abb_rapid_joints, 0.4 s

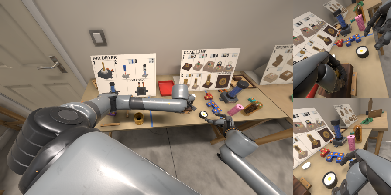R joints 8 65 -47 124 -4 -51 139, 532 -185 55, 42 57 -71, 74 -67 -10, 43, tips 17 6 123, 27 87 125, 6 44 75, -13 41 67. L joints 38 32 -58 108 24 -69 53, 542 -25 45, -4 -7 -100, -93 37 1, 0, tips 8 -37 122, 24 -55 124, 6 -45 63, -14 -43 56. Torso joints 699. Base. Head 28 52. Camera 113 36 588, 55 29 -78, 48 -88 0
T_ROB_R: MoveAbsJ [7.8,64.6,-47.2,124.2,-4.4,-51.0,138.6], vmax, fine, tool0;
T_ROB_R: g_MoveTo 43.1;
T_ROB_R: Set_thumb [16.8,5.8,123.1];
T_ROB_R: Set_index [27.2,86.7,125.0];
T_ROB_R: Set_middle [5.6,44.0,74.8];
T_ROB_R: Set_ring [-13.1,40.5,67.0];
T_ROB_L: MoveAbsJ [37.9,32.0,-58.2,107.6,23.8,-68.9,52.8], vmax, fine, tool0;
T_ROB_L: g_MoveTo 0.0;
T_ROB_L: Set_thumb [8.3,-37.3,121.8];
T_ROB_L: Set_index [24.2,-55.0,123.7];
T_ROB_L: Set_middle [5.6,-44.8,63.3];
T_ROB_L: Set_ring [-13.5,-42.7,56.3];
Set_torso [699.4];
Set_base [0.0,0.0,0.0];
Set_head [28.4,51.8];

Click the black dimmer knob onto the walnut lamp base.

T_ROB_R: MoveAbsJ [8.4,64.3,-47.4,123.5,-3.7,-50.9,138.2], vmax, fine, tool0;
T_ROB_R: g_MoveTo 42.9;
T_ROB_R: Set_thumb [16.9,5.8,123.1];
T_ROB_R: Set_index [27.1,86.7,124.9];
T_ROB_R: Set_middle [5.6,44.3,74.8];
T_ROB_R: Set_ring [-13.1,40.4,67.3];
T_ROB_L: MoveAbsJ [37.2,31.5,-59.1,105.2,23.1,-66.8,52.5], vmax, fine, tool0;
T_ROB_L: Set_thumb [19.5,-63.0,111.0];
T_ROB_L: Set_index [22.2,-32.8,112.3];
T_ROB_L: Set_middle [5.6,-44.8,63.2];
T_ROB_L: Set_ring [-13.5,-42.7,56.2];
Set_torso [698.5];
